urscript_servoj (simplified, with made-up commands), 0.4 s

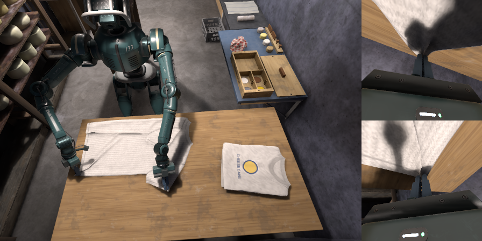R joints 82 39 -110 67 -107 41 -94, 651 -299 33, 48 -1 -87, 62 71 34, 4. L joints 78 10 -114 30 -114 25 -118, 775 204 57, 76 4 -65, -16 98 -12, 2. Torso joints 407. Base. Camera 989 292 1060, -52 2 -85, 7 100 -3
right: servoj([1.4318, 0.6759, -1.9113, 1.1635, -1.8658, 0.7186, -1.6444])
right: rq_move(246)
left: servoj([1.3554, 0.1807, -1.9945, 0.5237, -1.9881, 0.4346, -2.0529])
left: rq_move(249)
set_torso([0.407])
set_base([0.000, 0.000, 0.0000])

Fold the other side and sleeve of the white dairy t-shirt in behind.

right: servoj([1.4424, 0.6942, -1.9154, 1.2002, -1.8921, 0.7199, -1.6144])
right: rq_move(240)
left: servoj([1.3986, 0.2469, -2.0383, 0.6800, -2.1391, 0.4471, -1.8465])
left: rq_move(255)
